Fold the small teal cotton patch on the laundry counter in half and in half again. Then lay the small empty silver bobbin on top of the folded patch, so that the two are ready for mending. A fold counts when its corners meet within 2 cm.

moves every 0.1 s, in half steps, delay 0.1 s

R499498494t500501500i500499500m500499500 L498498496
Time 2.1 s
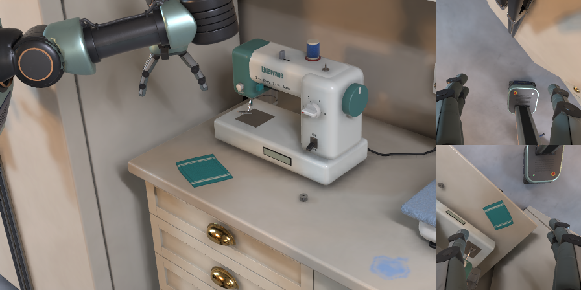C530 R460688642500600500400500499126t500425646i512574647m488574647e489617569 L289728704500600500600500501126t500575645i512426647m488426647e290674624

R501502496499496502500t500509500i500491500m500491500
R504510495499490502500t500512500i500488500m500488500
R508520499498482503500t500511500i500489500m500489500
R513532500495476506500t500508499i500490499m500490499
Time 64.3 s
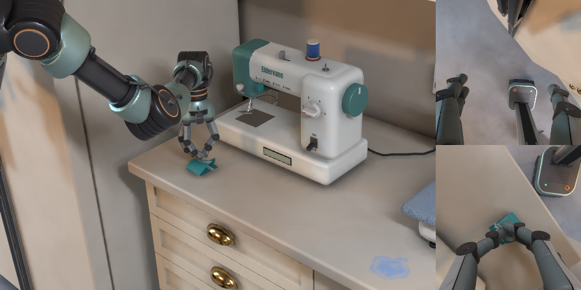C530 R472742655500599485402497481003t500488646i512499645m488518647e454676586 L289712704500600500600500501126t500575645i512426647m488426647e290659624

R500514500
R502514501
R503512502
R505510504
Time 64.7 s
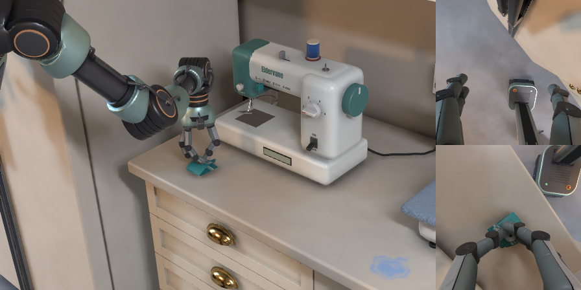C530 R473746655500599485402497481003t500488646i512498645m488518647e452676588 L289713704500600500600500501126t500575645i512426647m488426647e290659624

R505508504
R502506501t500509496m500491498
R501504498
hold
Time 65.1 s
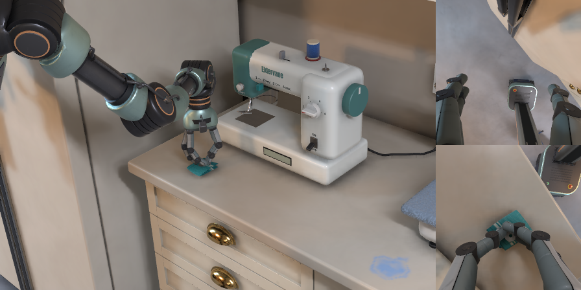C530 R474748657500599485402497481003t500488645i512498645m488518647e451676590 L289713704500600500600500501126t500575645i512426647m488426647e290659624

hold
hold
hold
Rt500506497i500501499m500492497
R497496498t500498499i500511501m500497498
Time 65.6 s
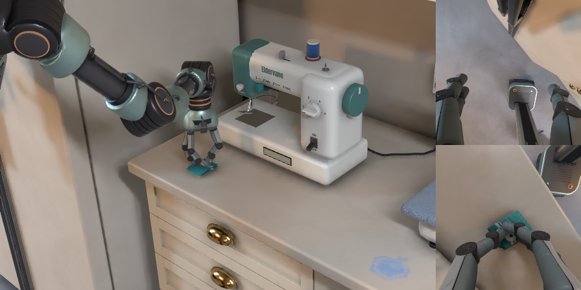C530 R474749657500599485402497481002t500489645i512499645m488519647e451676590 L289713704500600500600500501126t500575645i512426647m488426647e290659624

Rt500489500i500515501m500503499
Rt500486501i500522503m500505500
Rt500487501i500519502m500507500
R500496497t500493500m500504500
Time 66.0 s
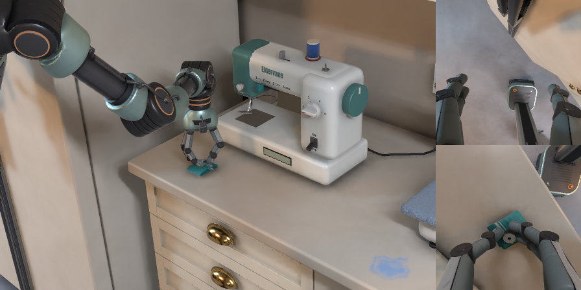C530 R474749657500599485402497481019t500480645i512512646m488521646e451676590 L289713704500600500600500501126t500575645i512426647m488426647e290659624

R498494499t500498500i500506500
R498492499
R498492499
R498490496
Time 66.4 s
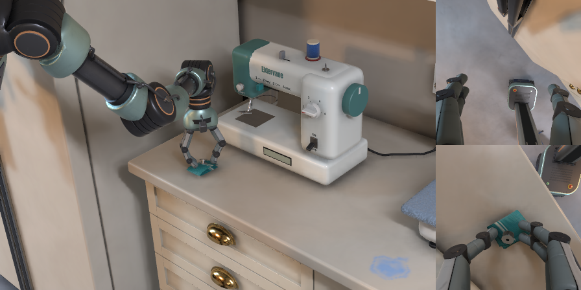C530 R474748657500599485402497481033t500474645i512524647m488524646e451676590 L289713704500600500600500501126t500575645i512426647m488426647e290659624

R498486496
R500482497
R500472497
R496460495
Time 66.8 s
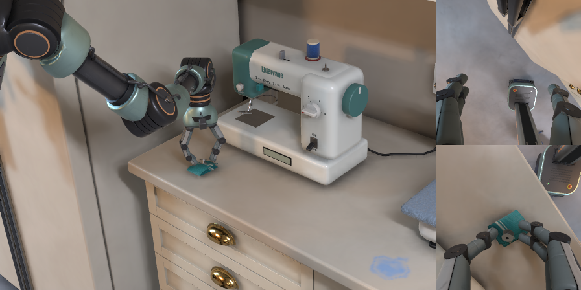C530 R474746657500599485402497481033t500474645i512525647m488524646e452676589 L289713704500600500600500501126t500575645i512426647m488426647e290659624

R485440486
R474424475
R470420470
R473426469
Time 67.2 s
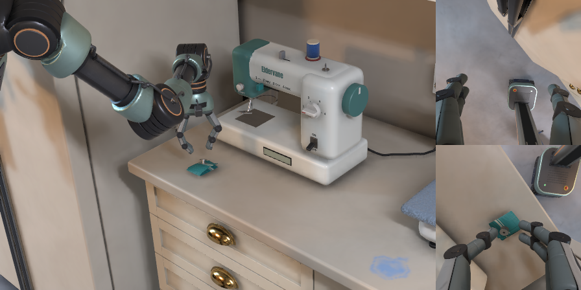C530 R471734654500599485402497481033t500474645i512525647m488524646e456675584 L289713704500600500600500501126t500575645i512426647m488426647e290659624

R480444477
R487464485
R492482494
hold
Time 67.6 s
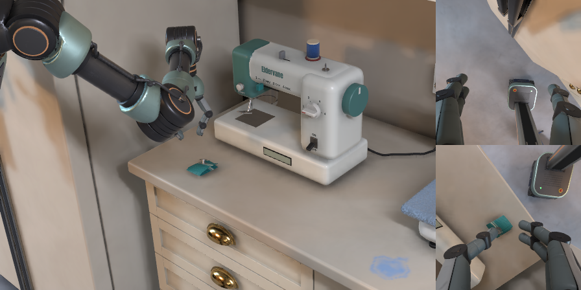C530 R467722649500599485402497481033t500474645i512525647m488524646e462672579 L289712703500600500600500501126t500575645i512426647m488426647e290659624

hold
hold
Rt500496500i500504500m500504500
Rt500487500i500513500m500513500
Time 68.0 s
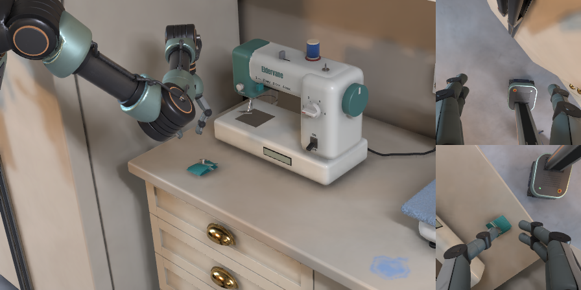C530 R467721650500599485402497481033t500474645i512525647m488525646e462672579 L289713704500600500600500501126t500575645i512426647m488426647e290659624

Rt500482500i500518500m500518500
hold
hold
hold
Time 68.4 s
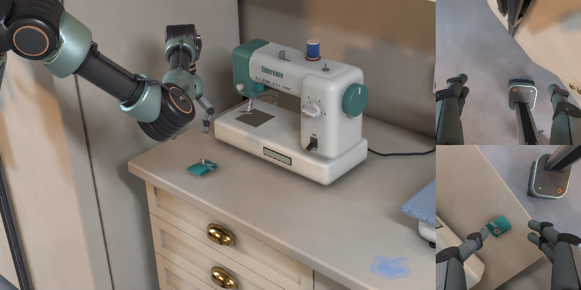C530 R467721650500599485402497481066t500457646i512541647m488541647e462672579 L289713704500600500600500501126t500575645i512426647m488426647e290659624

hold
hold
hold
hold
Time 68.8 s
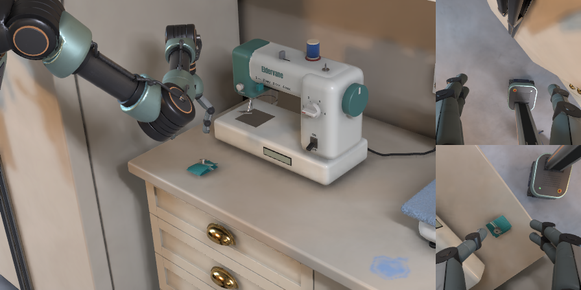C530 R467721650500599485402497481070t500456645i512543647m488543646e462672579 L289713704500600500600500501126t500575645i512426647m488426647e290659624

hold
hold
hold
hold
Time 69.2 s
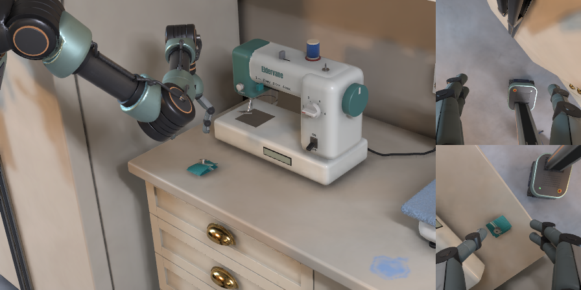C530 R467721650500599485402497481070t500456645i512543647m488543646e462672579 L289713704500600500600500501126t500575645i512426647m488426647e290659624

done
